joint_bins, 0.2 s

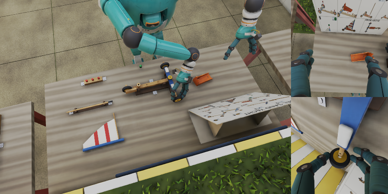R joints 123 21 -97 74 -116 90 153, 630 -1 860, 56 -40 -73, -16 81 -57, 53, tips 0 -33 147, 12 42 147, -12 33 149. L joints 125 98 -85 112 -87 74 -46, 544 340 1006, 42 0 -91, 0 -100 0, 126, tips 0 75 145, 12 -74 147, -12 -74 147. Torso joints 389. Base. Camera 940 -260 1715, -38 10 -92, 26 97 0

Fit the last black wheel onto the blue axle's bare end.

128 129 128 132 128 130 131 77 128 128 128 128 128 128 128 128 128 128 128 128 128 128 128 128 255 128 128 128 128 128 128 128 128 128 128 128 128 128
